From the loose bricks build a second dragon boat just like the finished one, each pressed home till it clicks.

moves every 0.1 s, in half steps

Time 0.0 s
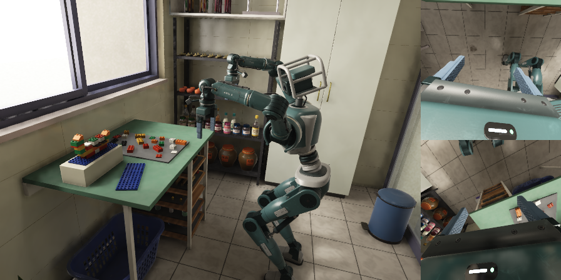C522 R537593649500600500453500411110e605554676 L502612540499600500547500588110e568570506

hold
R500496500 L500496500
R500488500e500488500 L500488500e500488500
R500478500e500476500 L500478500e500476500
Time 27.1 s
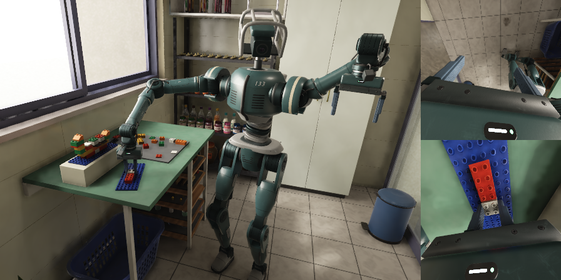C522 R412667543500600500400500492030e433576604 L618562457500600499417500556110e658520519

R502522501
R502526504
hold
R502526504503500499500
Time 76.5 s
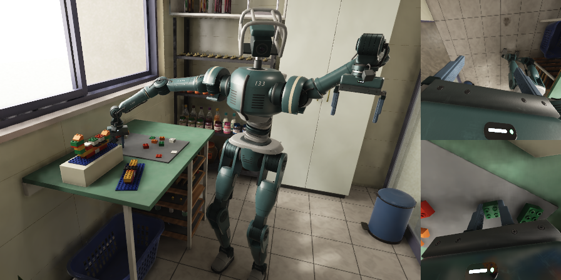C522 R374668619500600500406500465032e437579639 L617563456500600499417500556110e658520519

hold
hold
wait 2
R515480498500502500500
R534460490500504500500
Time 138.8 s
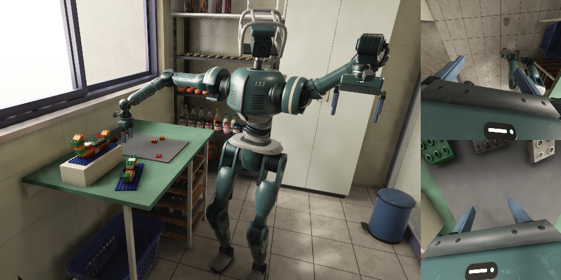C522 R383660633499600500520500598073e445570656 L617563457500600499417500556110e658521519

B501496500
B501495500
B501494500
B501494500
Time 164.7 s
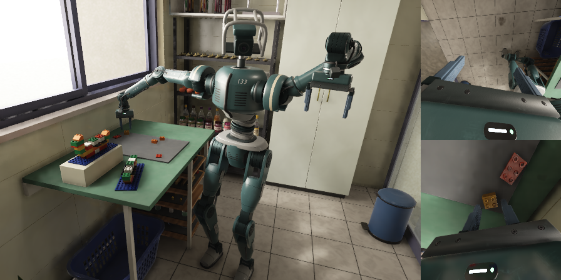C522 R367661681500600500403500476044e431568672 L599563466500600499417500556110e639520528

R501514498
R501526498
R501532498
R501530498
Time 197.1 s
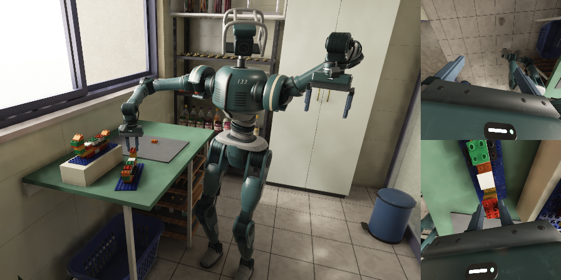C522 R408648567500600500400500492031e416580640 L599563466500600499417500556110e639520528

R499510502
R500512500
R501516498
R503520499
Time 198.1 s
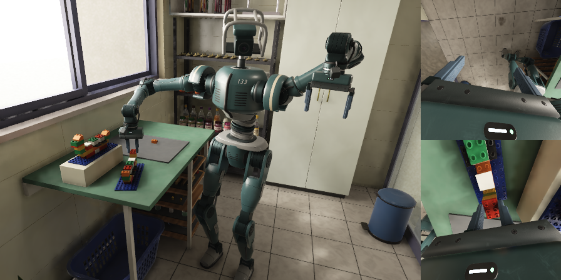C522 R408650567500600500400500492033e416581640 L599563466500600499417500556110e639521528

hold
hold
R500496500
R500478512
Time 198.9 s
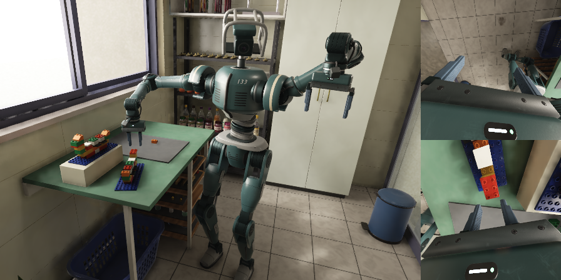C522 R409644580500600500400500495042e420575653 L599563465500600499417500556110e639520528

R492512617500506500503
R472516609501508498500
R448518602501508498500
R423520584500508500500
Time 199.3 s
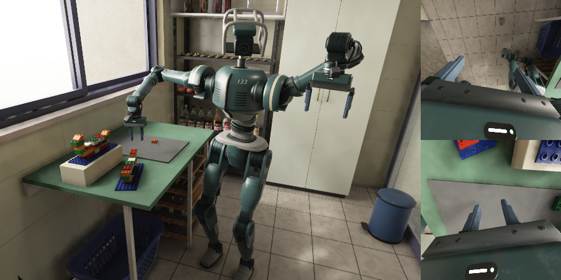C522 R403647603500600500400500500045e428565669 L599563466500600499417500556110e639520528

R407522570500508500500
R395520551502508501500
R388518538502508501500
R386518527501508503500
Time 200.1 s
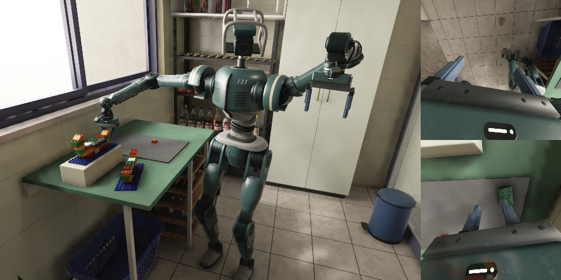C522 R358656621500600500401500511045e420576654 L599562466500600499417500556110e639521528

R448534508502504501500
R473522502
hold
R498502499
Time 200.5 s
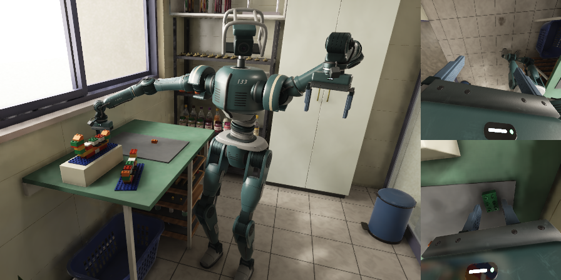C522 R351661622501600500401501513045e418581645 L598563465500600499417500556110e639520528

hold
hold
R500514500
R502526501
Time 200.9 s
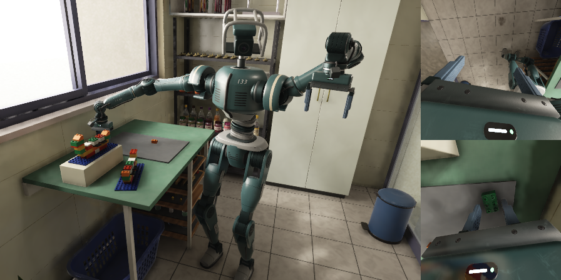C522 R351663622500600500401500513045e418581645 L599563466500600499417500556110e639520528

R503532499
R502530501
R500518500
R500506500
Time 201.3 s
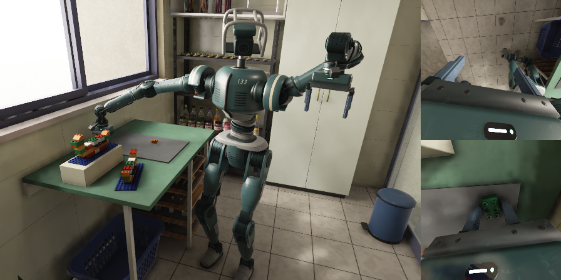C522 R351668622500600500401500513045e418584642 L599562466500600499417500556110e639520528

hold
R500500500500500500476
hold
hold
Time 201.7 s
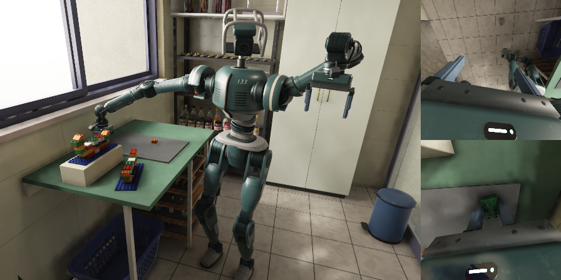C522 R351668622500600500401500513031e418584642 L599563466500600499417500556110e639520528

hold
hold
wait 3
R513480498
R531458495500498500500
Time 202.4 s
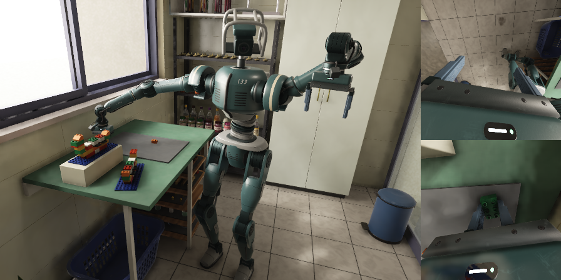C522 R352666622500600500401500513030e418583644 L598563465500600499417500556110e639520528

R559452491498496499500
R584460485498494499500
R600466481499494497500
R609470477499494497500
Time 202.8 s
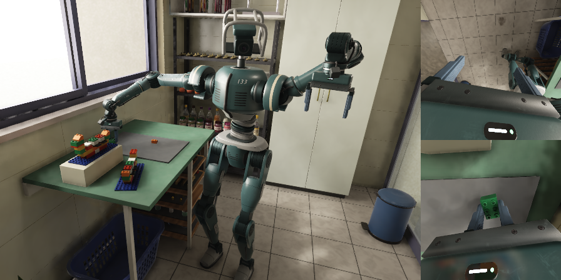C522 R368657619500600500400500509030e423572660 L599563466500600499417500556110e639520528

R614472473499492497500
R615472469499492497500
R610470461499492497500
R604468451499492497500
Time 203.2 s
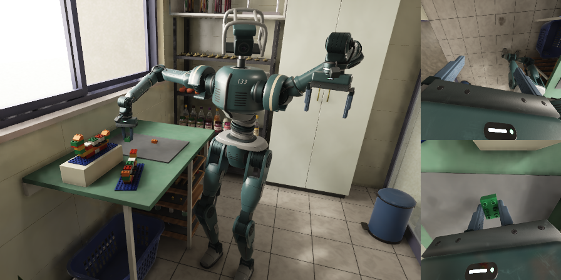C522 R392651613500600500400500504030e429565669 L599563466500600499417500556110e639520528

R593468435499492497500
R577468418500490500500
R550472402500490500500
R524476391501492498500
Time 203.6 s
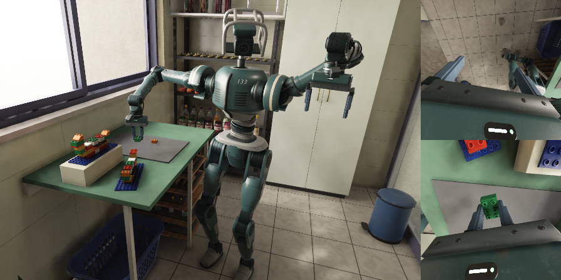C522 R407645599499600500400499498030e426567665 L599562466500600499417500556110e639520528

R505480384501494498500
R496486383500494500500e457542401
R494500405499494502500e471534417
R495514434e482522440
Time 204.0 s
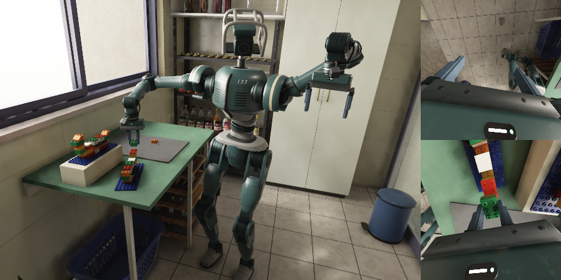C522 R408641575500600500400500493030e417577646 L598563466500600499417500556110e639521528

R499522467e493514470
R498514487
hold
hold
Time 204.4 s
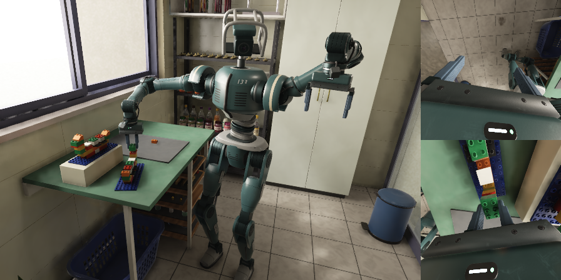C522 R408644569500600500400500492030e417579642 L599562466500600499417500556110e639521528

hold
R500506500
R502510501
R502512501
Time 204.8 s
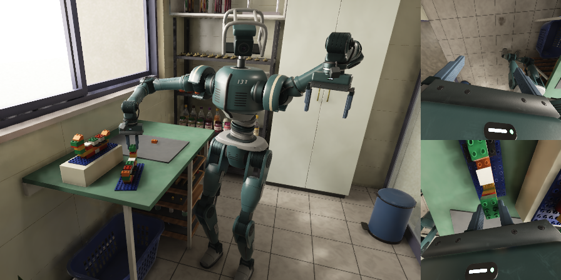C522 R408646569500600500400500492030e417579642 L599563466500600499417500556110e639521528

R500512500
R500514500
R500516500
R503522499501498498500
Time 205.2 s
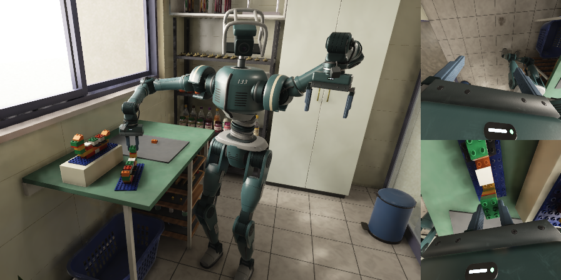C522 R408647569500600500400499492030e417580642 L599563466500600499417500556110e639521528

R503526499
R503522499
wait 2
R502512501501500498500
R502502501501500498511
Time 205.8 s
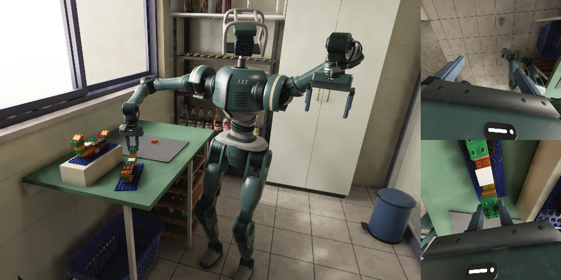C522 R408648569500600500400500492030e417580642 L599563466500600499417500556110e639521528

R502500501
hold
hold
R500494500
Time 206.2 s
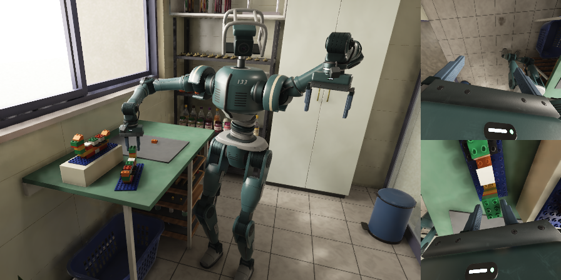C522 R408648569500600500400500492041e417580642 L599562466500600499417500556110e639521528

R498470499
R499446506
R506448544500504500500
R514468585500508500500
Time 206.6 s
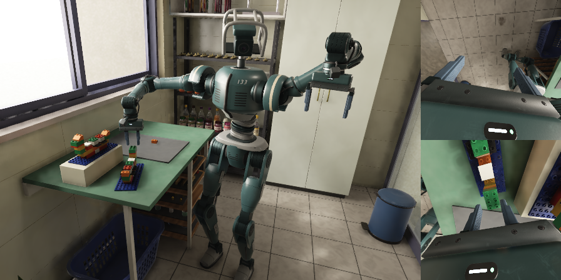C522 R409639572500600500400500493041e417577646 L599563465500600499417500556110e639521528

R516498613498508499500
R517520618498508499500
R518532621501510498500
R519532619501510498500
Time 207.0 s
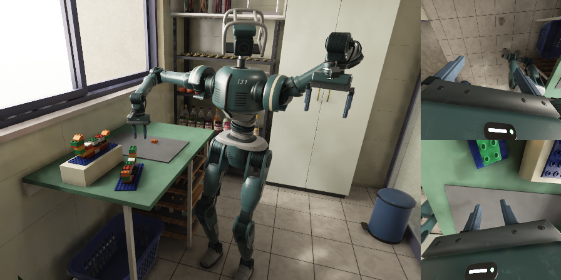C522 R412641594500600499400500498041e427567667 L599562466500600499417500556110e639521528

R517532618500510500500e565446574
R516532620500510500503e567450564
R518532621500510500500
R518532621500508500500
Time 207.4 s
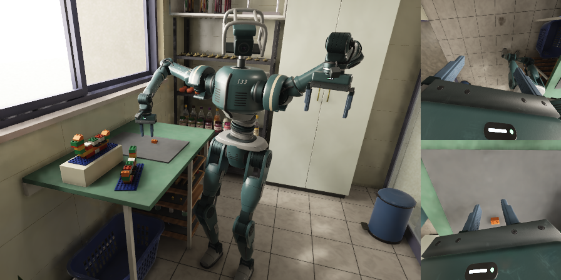C522 R416649622500600500400500506044e441555681 L599562466500600499417500556110e639521528

R519536616500508500500
R515540610502508501500e543472521
R510544583502506501500e522490511
R507542554500504500500e503502502
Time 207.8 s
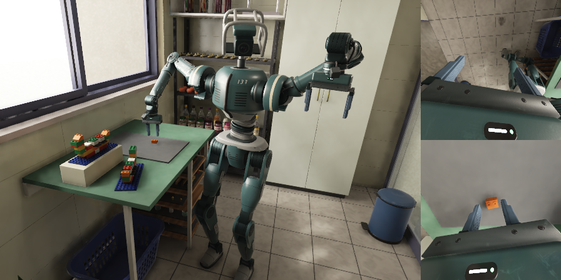C522 R419657645500600500401500512044e450549686 L599563466500600499417500556110e639521528

R504526524e497506501
R500510507
hold
R500500500
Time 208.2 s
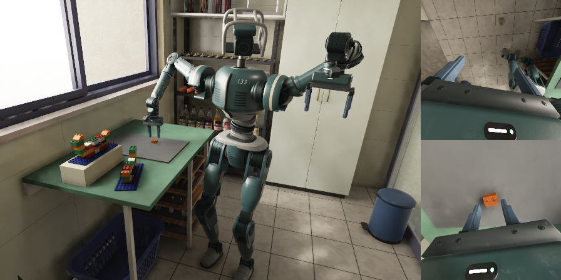C522 R419661648500600499401500512044e450549686 L599563466500600499417500556110e639520528

R500502500
R500514500
R501526498
R499532497
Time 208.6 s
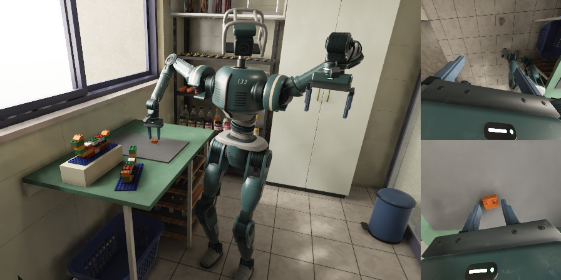C522 R419665647500600500401500512044e448551685 L599563466500600499417500556110e639520528

R500530500
R499518502
hold
hold
R500500500500500500476
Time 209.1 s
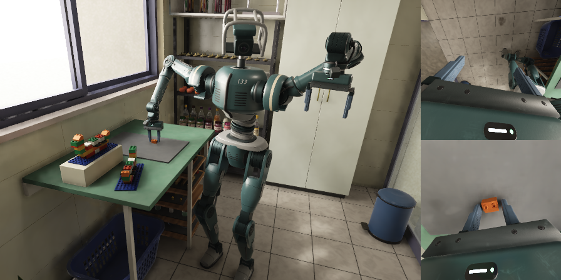C522 R419668648500600500401500512044e445553684 L599563466500600499417500556110e639520528

hold
hold
hold
hold
hold
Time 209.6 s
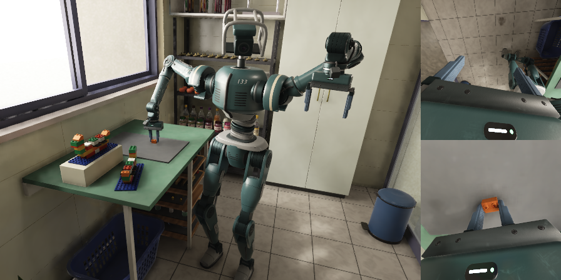C522 R419668648500600500401500512031e445553684 L599563466500600499417500556110e639520528

hold
hold
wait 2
R499478486
R496454467500498500500
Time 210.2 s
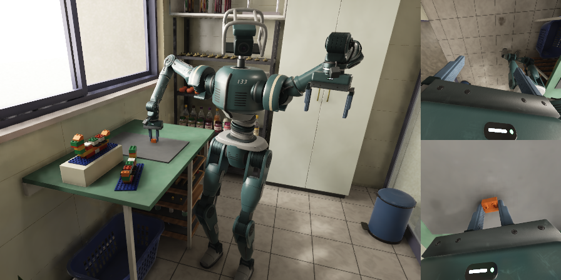C522 R419665646500600499401500512030e446552684 L598562466500600499417500556110e639520528

R492446437501496498500
R486450407501492498500
R483456389500492500500e465532481
R482460386500492500500
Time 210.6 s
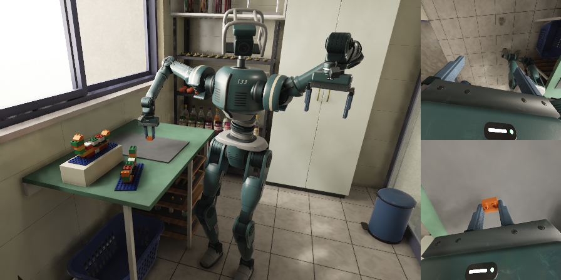C522 R417655629500600500400500508030e443554682 L599563465500600499417500556110e639521528

R483462385500492500500
R483462385500492500500
R483464385500492500500
R483464385500492500500
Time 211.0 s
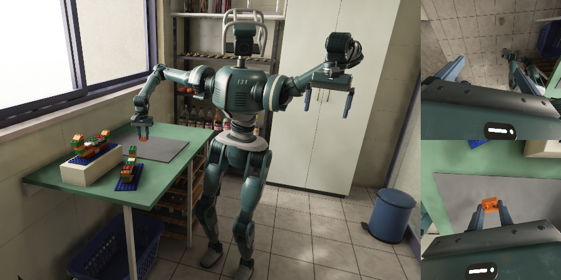C522 R413646601500600500400500501030e431564671 L599562466500600499417500556110e639521528

R482464386500490500500
R482462386499490502500
R483466385499492502500
R485474390499492502500
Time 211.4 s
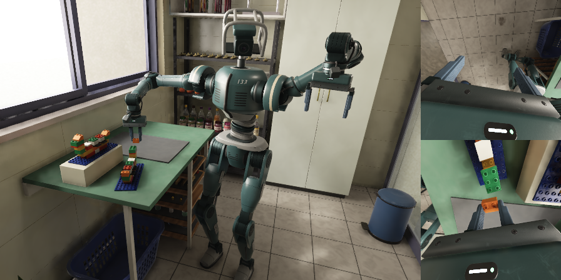C522 R409638577500600500400500495030e420574653 L599562466500600499417500556110e639521528

R487492413500494500500e473520421
R492510444500496500500e485512444
R496514472
R498512492
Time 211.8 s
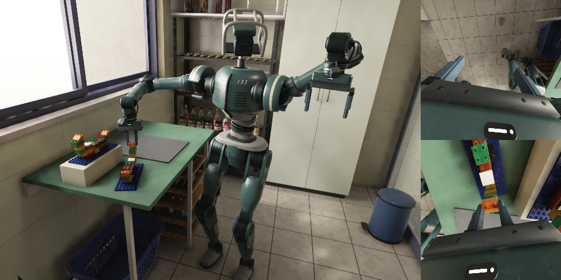C522 R408639566500600500400500493030e416578640 L599562465500600499417500556110e639521528

hold
hold
hold
R501504503500498500500
R500510504
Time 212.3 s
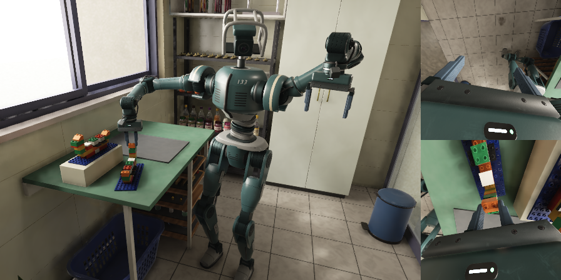C522 R408640567500600500400500492030e416578640 L599563466500600499417500556110e639521528

R501512503
R499514502
R500516500
R499524502
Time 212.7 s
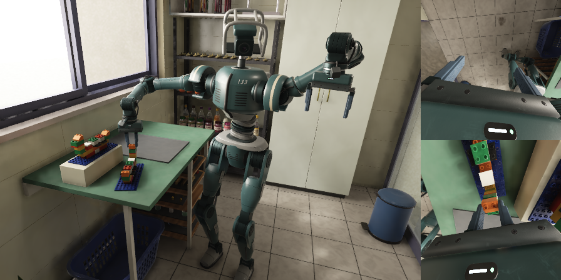C522 R408641567500600499400500491030e416578641 L599563466500600499417500556110e639521528

R499526502
R501526503503500499500
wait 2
R501512503
R499500502
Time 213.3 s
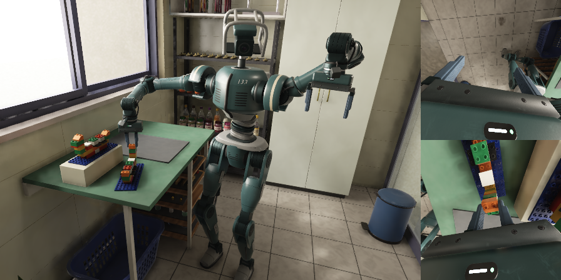C522 R408641567500600499400500492030e416578641 L599563466499600499417500556110e639521528

R500496500
R498496499
hold
hold
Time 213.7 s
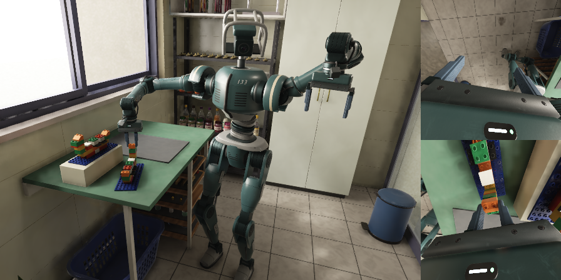C522 R408641567500600500400500491030e416578641 L599562466500600499417500556110e639521528

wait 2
R501502498
R501506498
R500510500
R500516500
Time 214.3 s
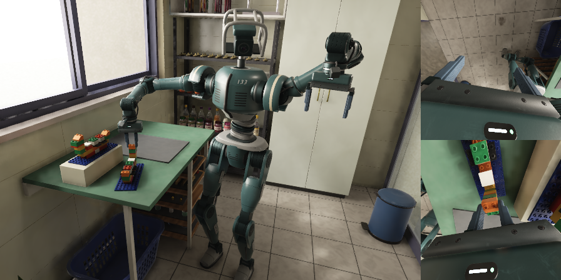C522 R408642567500600500400500491030e416579640 L599562466500600499417500556110e639521528

R502522501
hold
hold
R502508501
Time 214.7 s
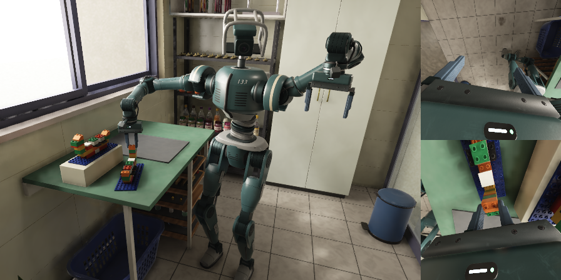C522 R408642567500600500400500492030e416579640 L599563466500600499417500556110e639521528

R500502500500500500511
R500500500
hold
hold
